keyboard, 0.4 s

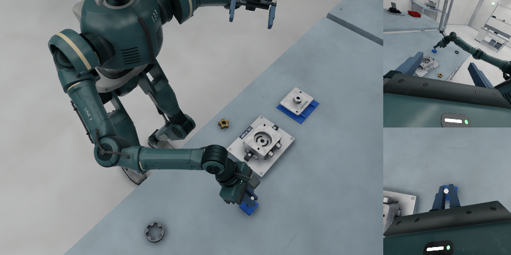R 184 867 300, 57 79 -25, -39 -1 -92, 11. L 188 613 783, -16 21 -97, -98 -10 14, 110. Base. Camera 928, 1 84 54, 100 -1 0

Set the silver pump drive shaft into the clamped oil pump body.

R> d6 r46 w22 x11
